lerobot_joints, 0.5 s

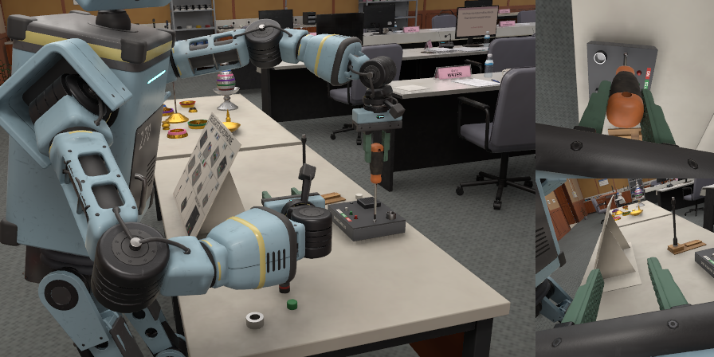R joints 50 51 -52 99 147 -67 -92, 382 -130 221, -24 97 -5, 97 24 0, 50. L joints 116 7 -125 48 -59 75 132, 623 126 218, 1 2 -100, -99 -15 -1, 32. Torso joints 492. Base. Camera 387 -1139 608, -3 94 -33, 100 2 -4
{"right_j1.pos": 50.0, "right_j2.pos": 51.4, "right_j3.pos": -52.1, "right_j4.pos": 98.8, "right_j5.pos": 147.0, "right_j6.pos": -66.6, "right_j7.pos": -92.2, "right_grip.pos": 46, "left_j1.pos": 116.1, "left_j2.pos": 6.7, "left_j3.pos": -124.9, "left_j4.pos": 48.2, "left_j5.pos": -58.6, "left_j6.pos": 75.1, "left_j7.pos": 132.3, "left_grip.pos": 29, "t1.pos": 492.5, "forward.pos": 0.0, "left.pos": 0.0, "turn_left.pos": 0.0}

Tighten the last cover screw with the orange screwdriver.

{"right_j1.pos": 50.0, "right_j2.pos": 51.3, "right_j3.pos": -52.2, "right_j4.pos": 98.7, "right_j5.pos": 147.0, "right_j6.pos": -66.7, "right_j7.pos": -92.1, "right_grip.pos": 46, "left_j1.pos": 114.3, "left_j2.pos": 8.3, "left_j3.pos": -120.9, "left_j4.pos": 49.5, "left_j5.pos": -63.4, "left_j6.pos": 75.2, "left_j7.pos": 96.6, "left_grip.pos": 1, "t1.pos": 492.3, "forward.pos": 0.0, "left.pos": 0.2, "turn_left.pos": 0.0}
